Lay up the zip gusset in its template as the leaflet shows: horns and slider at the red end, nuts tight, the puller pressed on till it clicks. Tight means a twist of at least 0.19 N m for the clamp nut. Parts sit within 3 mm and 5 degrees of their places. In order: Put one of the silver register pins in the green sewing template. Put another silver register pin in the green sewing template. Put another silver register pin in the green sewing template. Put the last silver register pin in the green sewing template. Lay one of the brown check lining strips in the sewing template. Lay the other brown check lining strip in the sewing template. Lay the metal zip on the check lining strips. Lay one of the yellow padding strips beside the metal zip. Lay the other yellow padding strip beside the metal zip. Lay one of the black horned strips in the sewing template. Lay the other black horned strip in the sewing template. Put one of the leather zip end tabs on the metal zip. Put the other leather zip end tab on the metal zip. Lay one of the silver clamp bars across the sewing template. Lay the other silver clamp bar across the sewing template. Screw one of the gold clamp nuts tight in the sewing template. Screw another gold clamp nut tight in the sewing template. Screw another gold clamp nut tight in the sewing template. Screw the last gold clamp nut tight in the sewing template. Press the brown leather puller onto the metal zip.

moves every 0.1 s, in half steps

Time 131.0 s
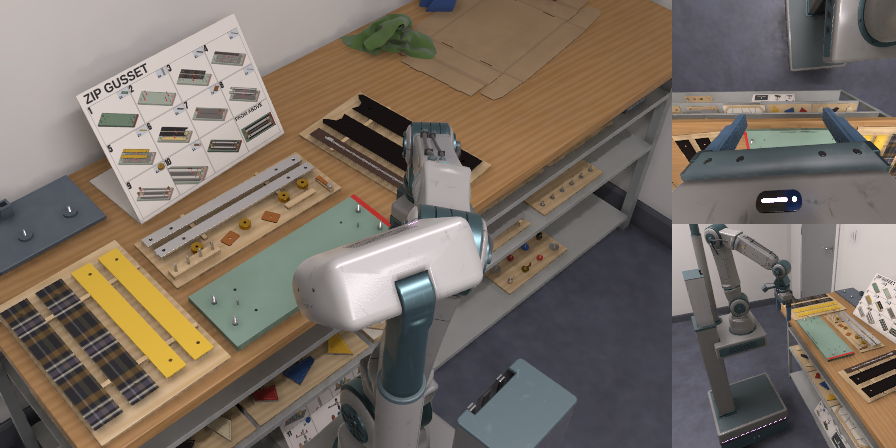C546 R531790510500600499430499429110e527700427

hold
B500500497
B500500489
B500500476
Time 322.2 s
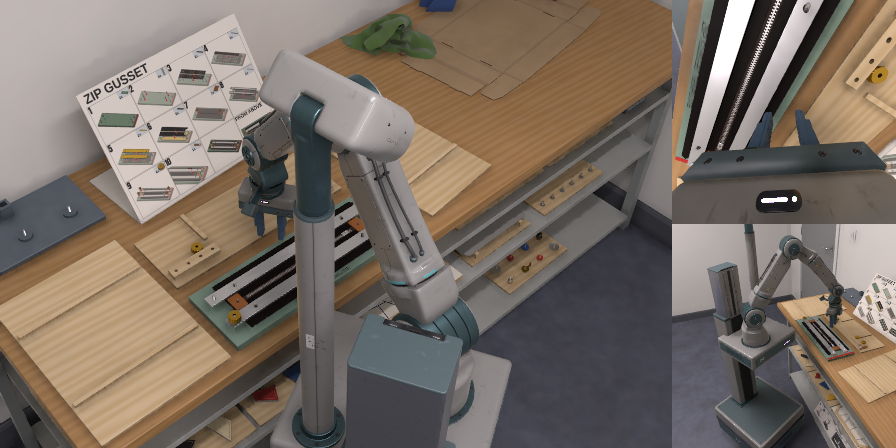C546 R464836563500600499402500518032e501716511

R539500617500416500500
R539500617500416498500
R537500616500418498500
R536500612502426500500
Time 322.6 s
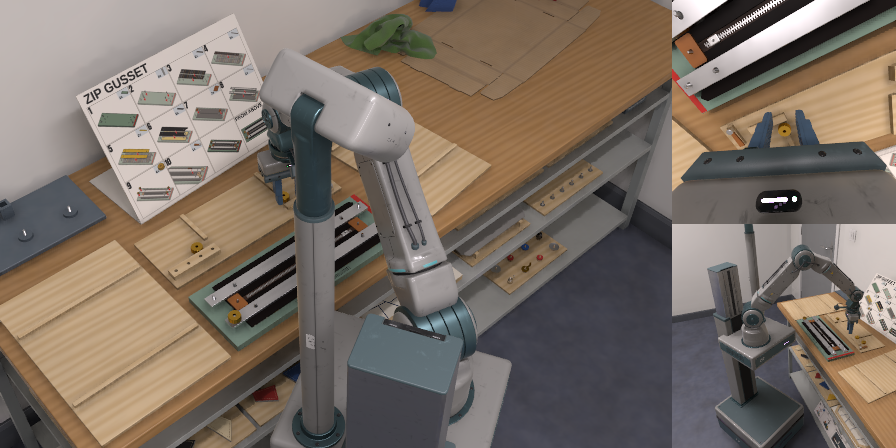C546 R471837586501600499407500464032e508725528

R536500604502436500500
R526500579500454498500
R514502549500472498500
R505500522502486500500
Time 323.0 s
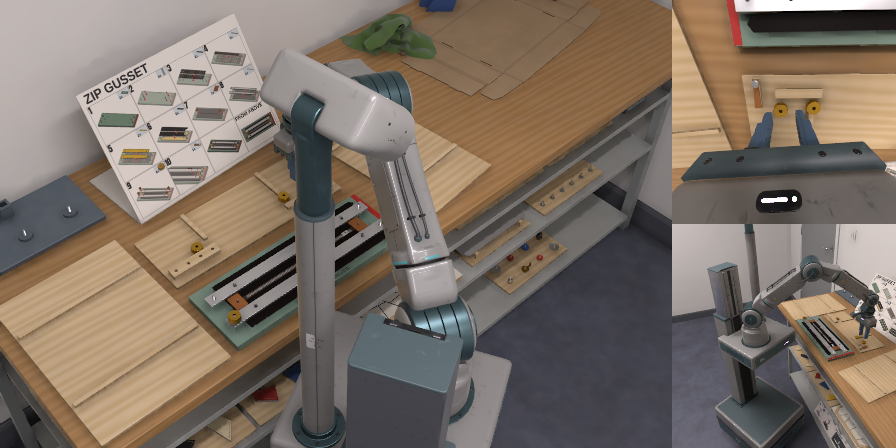C546 R477837606501600499431500427032e513734539

hold
hold
R500500498
hold
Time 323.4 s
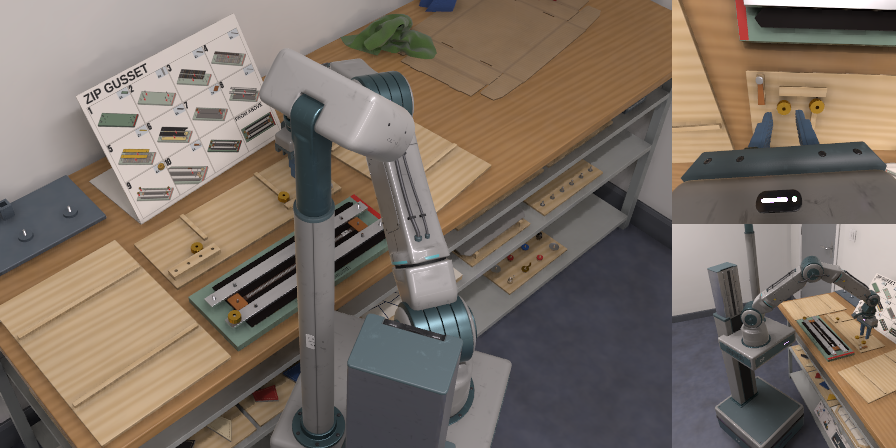C546 R478837607500600500433500426032e513734539

hold
R500500500
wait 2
R498510501
R497520503
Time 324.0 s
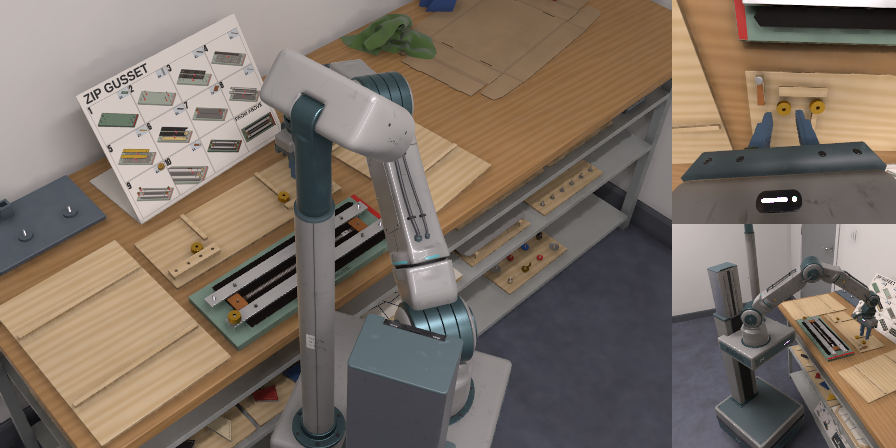C546 R477838607500600500433500426032e513734539

R498536501
R500544500
R500540500
R500526500
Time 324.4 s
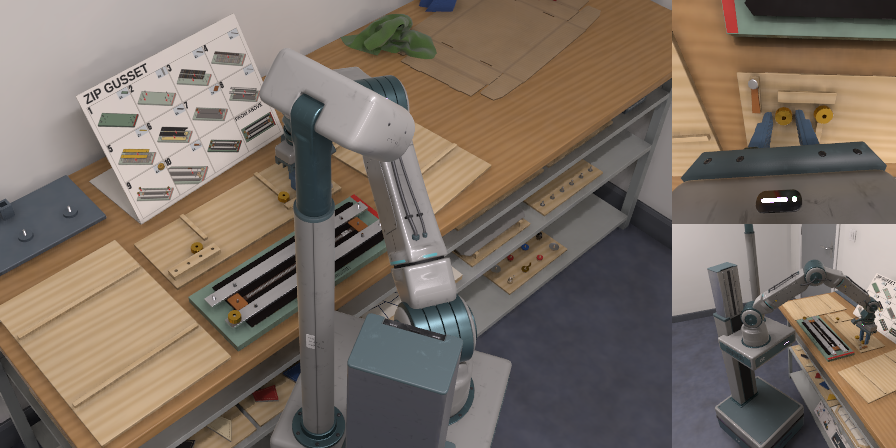C546 R477846608500600500433500426032e512738542

R500512500
hold
hold
R500498500500500500486
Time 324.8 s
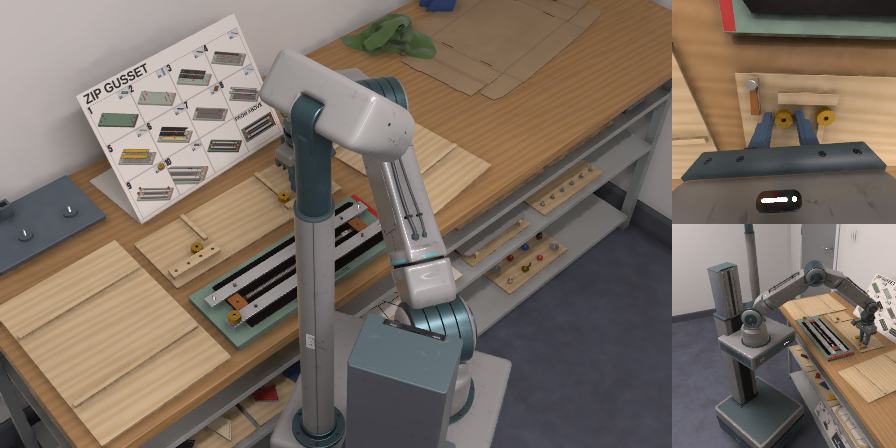C546 R477848608500600500433500426032e512739543

hold
hold
hold
R500500498500500500492
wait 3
R502482500
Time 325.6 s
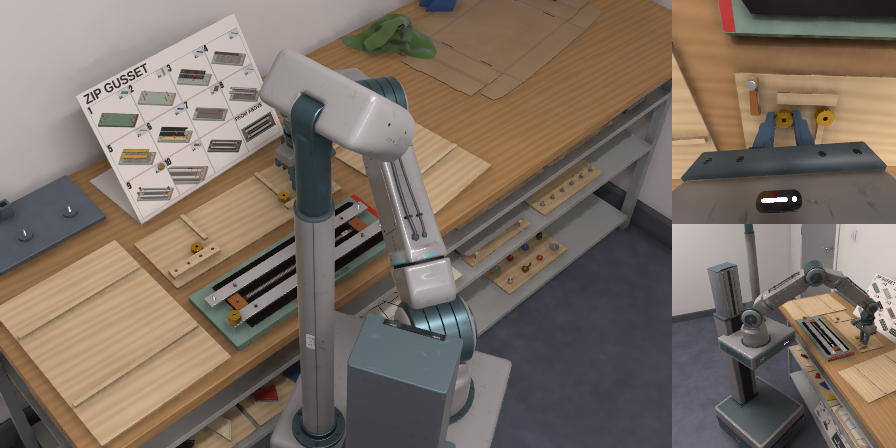C546 R477848607500600500433500426025e512739543

R502464500500498500500
R505446497500488500500
R510440492500474500500
R520456485500448500500
